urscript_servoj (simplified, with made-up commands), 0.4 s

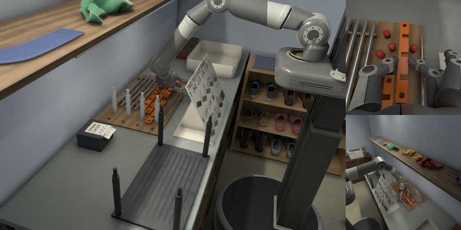R joints 4 74 11 74 132 -69 69, 673 -155 49, -4 -66 -75, -100 2 3, 22, tips 0 -24 175, 30 108 169, 0 21 177, -30 109 169. Torso joints 913. Base. Camera 262 1267 820, 22 -81 -54, -95 -30 5
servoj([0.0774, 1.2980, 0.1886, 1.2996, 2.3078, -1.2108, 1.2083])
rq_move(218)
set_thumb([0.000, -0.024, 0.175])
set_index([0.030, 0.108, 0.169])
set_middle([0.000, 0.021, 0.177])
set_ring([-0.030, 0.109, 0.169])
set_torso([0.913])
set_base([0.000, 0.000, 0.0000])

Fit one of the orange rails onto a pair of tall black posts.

servoj([0.0830, 1.2423, 0.1954, 1.3372, 2.3284, -1.2295, 1.1961])
rq_move(241)
set_thumb([0.000, -0.015, 0.173])
set_index([0.030, 0.098, 0.176])
set_middle([0.000, 0.008, 0.173])
set_ring([-0.030, 0.102, 0.173])
set_base([0.000, 0.000, 0.0001])
